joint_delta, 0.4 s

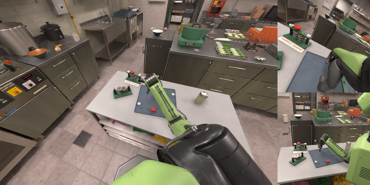R joints 18 26 109 -100 53, 527 -354 89, 7 6 -100, 60 -80 0, 27, tips 16 18 107, 16 76 107, 6 44 74, -10 41 66. Torso joints 578. Head -28 49. Camera 119 -38 633, 58 -31 -75, -48 -88 0

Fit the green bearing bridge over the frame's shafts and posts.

R439589469460738501t500500500i500500500m500500500r500500499
